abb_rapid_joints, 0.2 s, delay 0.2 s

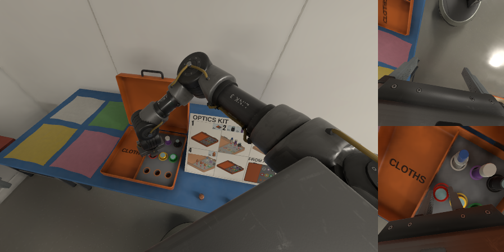R joints 92 -2 -127 92 -52 -20 -1, 542 -29 57, 35 3 -94, 8 -100 -1, 34. L joints 147 51 -131 139 -69 27 -130, 361 340 345, 0 0 -100, -87 50 0, 110. Torso joints 789. Base. Head -26 49. Camera 121 -34 683, 59 -29 -75, -43 -90 0
T_ROB_R: MoveAbsJ [91.9,-1.6,-126.9,92.4,-52.2,-20.0,-1.4], vmax, fine, tool0;
T_ROB_R: g_MoveTo 34.5;
T_ROB_L: MoveAbsJ [147.3,50.9,-130.8,139.0,-69.5,27.0,-129.5], vmax, fine, tool0;
T_ROB_L: g_MoveTo 110.0;
Set_torso [789.4];
Set_base [0.0,0.0,0.0];
Set_head [-25.8,48.8];

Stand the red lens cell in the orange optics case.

T_ROB_R: MoveAbsJ [91.0,-1.7,-126.9,91.7,-52.1,-20.4,-1.9], vmax, fine, tool0;
T_ROB_R: g_MoveTo 28.5;
T_ROB_L: MoveAbsJ [147.4,50.9,-130.8,139.0,-69.5,27.2,-129.6], vmax, fine, tool0;
Set_torso [788.6];
